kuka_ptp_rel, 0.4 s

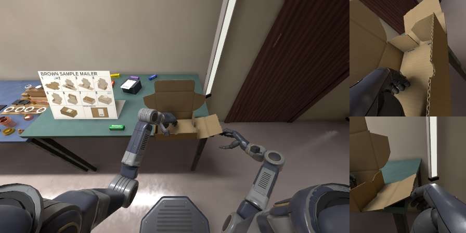R joints 78 3 -36 94 68 -80 -27, 444 -263 800, 24 72 -65, 97 -11 23, 64, tips 15 7 124, 21 86 126, 4 87 125, -13 87 122, -27 86 110. L joints -9 25 -8 89 18 -77 -35, 530 34 798, 13 8 -99, -63 78 -2, 64, tips 15 -7 124, 21 -86 126, 4 -86 125, -13 -86 122, -28 -88 109. Torso joints 523. Base. Head 0 49. Camera 107 -1 1382, 66 0 -75, 0 -100 0

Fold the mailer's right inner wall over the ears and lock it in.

R: PTP_REL {A1 -0.96, A2 8.85, A3 -6.35, A4 -3.21, A5 12.58, A6 -1.47, A7 -7.48}
R: GRIP(64.9)
R: SET_index({index_x 0.8, index_y 0.6, index_z -1.0})
L: PTP_REL {A1 0.04, A2 -0.07, A3 0.02, A4 -0.03, A5 0.05, A6 0.09, A7 -0.09}
L: GRIP(47.8)
L: SET_thumb({thumb_x -2.1, thumb_y -4.6, thumb_z -0.3})
L: SET_index({index_x -1.8, index_y 6.1, index_z -0.3})
L: SET_middle({middle_x 0.0, middle_y 3.2, middle_z 0.0})
